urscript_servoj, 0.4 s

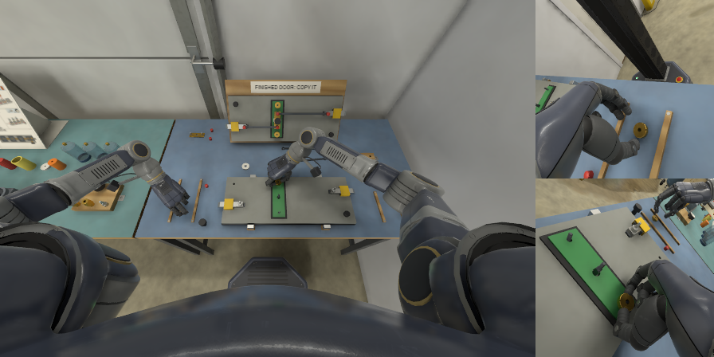R joints 29 55 -87 67 93 -70 -80, 450 -41 42, 0 0 -100, -33 94 0, 7, tips 16 31 106, 19 63 108, 6 43 65, -9 40 58, -21 41 53. L joints 67 72 -112 73 108 -86 -131, 346 335 46, 0 0 -100, 71 71 0, 37, tips 15 -21 124, 24 -73 125, 7 -73 125, -10 -40 66, -21 -39 60. Torso joints 697. Base. Head 0 60. Camera 100 1 692, 50 0 -87, 0 -100 0
servoj([0.5092, 0.9533, -1.5111, 1.1723, 1.6163, -1.2131, -1.3884]) # right
rq_move(236) # right
set_thumb([0.016, 0.031, 0.106]) # right
set_index([0.019, 0.063, 0.108]) # right
set_middle([0.006, 0.043, 0.065]) # right
set_ring([-0.009, 0.040, 0.058]) # right
set_little([-0.021, 0.041, 0.053]) # right
servoj([1.1746, 1.2544, -1.9634, 1.2811, 1.8843, -1.5094, -2.2798]) # left
rq_move(156) # left
set_thumb([0.015, -0.021, 0.124]) # left
set_index([0.024, -0.073, 0.125]) # left
set_middle([0.007, -0.073, 0.125]) # left
set_ring([-0.010, -0.040, 0.066]) # left
set_little([-0.021, -0.039, 0.060]) # left
set_torso([0.697])
set_base([0.000, 0.000, 0.0000])
set_head([0.0008, 1.0488])

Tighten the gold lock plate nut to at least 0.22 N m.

servoj([0.7759, 0.8259, -1.6445, 1.5035, 1.1601, -0.8981, -0.5715]) # right
rq_move(255) # right
set_thumb([0.019, 0.044, 0.099]) # right
set_index([0.021, 0.048, 0.100]) # right
set_middle([0.006, 0.044, 0.063]) # right
set_ring([-0.010, 0.041, 0.058]) # right
set_little([-0.021, 0.041, 0.052]) # right
servoj([1.1729, 1.2531, -1.9640, 1.2791, 1.8834, -1.5086, -2.2801]) # left
rq_move(157) # left
set_middle([0.007, -0.073, 0.126]) # left
set_little([-0.021, -0.039, 0.059]) # left
set_base([0.000, 0.000, -0.0004])
set_head([0.0021, 1.0468])
